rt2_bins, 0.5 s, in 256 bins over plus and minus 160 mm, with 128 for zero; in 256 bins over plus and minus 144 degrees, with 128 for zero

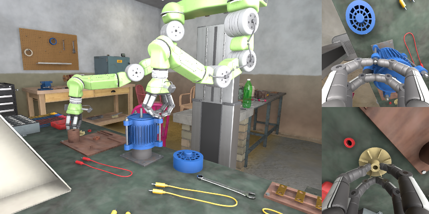R 564 -482 26, 10 -10 -99, 72 70 0, 13, tips 18 -15 145, 18 15 145, -18 5 145, -18 -4 145. L 486 52 172, -2 -8 -100, 96 -29 0, 7, tips 18 11 131, 18 -12 132, -18 -6 129, -18 6 129. Base. Camera 1076 573 356, -75 -64 -18, -65 76 1

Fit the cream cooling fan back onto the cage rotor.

0 128 128 128 128 128 128 255 128 128 128 128 128 128 128 128 128 128 128 128 128 128 128 128 128 128 228 128 141 136 128 108 139 128 113 137 128 142 136 128 128 128
